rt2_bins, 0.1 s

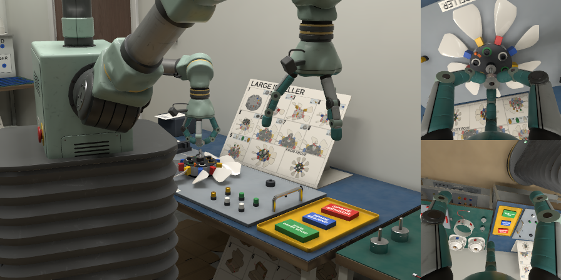R 389 -346 343, 0 0 -100, 0 100 0, 142, tips 0 -82 147, 71 41 147, -71 41 147. L 418 341 108, 0 0 -100, -59 81 0, 22, tips 0 20 132, 15 -9 131, -17 -9 132. Base. Camera -135 -1200 584, 34 90 -27, 93 -36 0

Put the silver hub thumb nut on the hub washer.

0 128 128 128 128 128 128 0 128 128 128 128 128 128 128 128 128 128 128 128 128 128 128 243 128 130 129 130 127 130 127 127 130 128 128 128
